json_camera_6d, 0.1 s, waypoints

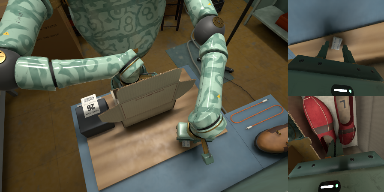R -43 10 635, 2 49 87, 34 82 -47, 3. L 165 164 577, 2 49 87, -100 -6 5, 44. Base. Camera 635, -2 -49 -87
{"right": {"position": [-0.043, 0.010, 0.635], "rotation": [0.941, -0.302, 0.153, 0.338, 0.818, -0.466], "gripper": 0.003}, "left": {"position": [0.165, 0.164, 0.577], "rotation": [-0.078, 0.870, -0.486, -0.997, -0.060, 0.053], "gripper": 0.044}, "base": [0.000, 0.000, 0.000]}

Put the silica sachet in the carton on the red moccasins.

{"right": {"position": [-0.043, 0.023, 0.660], "rotation": [0.941, -0.304, 0.150, 0.338, 0.817, -0.467], "gripper": 0.000}, "left": {"position": [0.166, 0.173, 0.593], "rotation": [-0.073, 0.870, -0.487, -0.997, -0.055, 0.051], "gripper": 0.044}, "base": [0.000, 0.000, 0.000]}
